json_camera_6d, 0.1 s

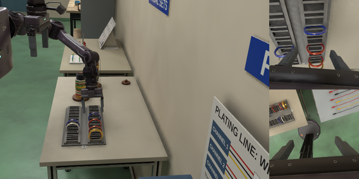R -340 -147 1103, -5 92 39, -6 38 -92, 110. L -222 113 1653, 5 99 13, 100 -5 1, 86. Base. Camera 858, 5 -92 -39
{"right": {"position": [-0.340, -0.147, 1.103], "rotation": [0.997, 0.073, -0.036, -0.061, 0.383, -0.922], "gripper": 0.110}, "left": {"position": [-0.222, 0.113, 1.653], "rotation": [-0.018, -0.132, 0.991, 0.999, -0.047, 0.012], "gripper": 0.086}, "base": [0.000, 0.000, 0.000]}

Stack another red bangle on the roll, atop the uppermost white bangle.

{"right": {"position": [-0.340, -0.147, 1.103], "rotation": [0.997, 0.073, -0.036, -0.061, 0.384, -0.921], "gripper": 0.110}, "left": {"position": [-0.215, 0.141, 1.645], "rotation": [-0.099, -0.043, 0.994, 0.995, -0.025, 0.098], "gripper": 0.086}, "base": [0.000, 0.000, 0.000]}
